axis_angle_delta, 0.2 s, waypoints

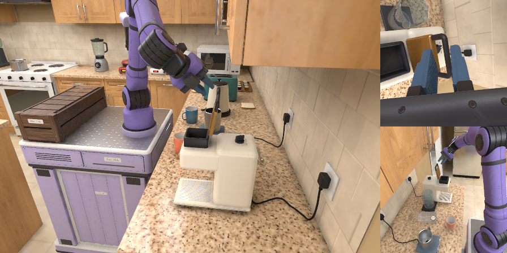R 617 -499 427, 62 49 -61, 70 0 71, 20. Camera 664 -1181 619, -12 89 -43, 99 14 0

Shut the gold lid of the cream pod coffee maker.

position: 1.2 0.0 -1.0
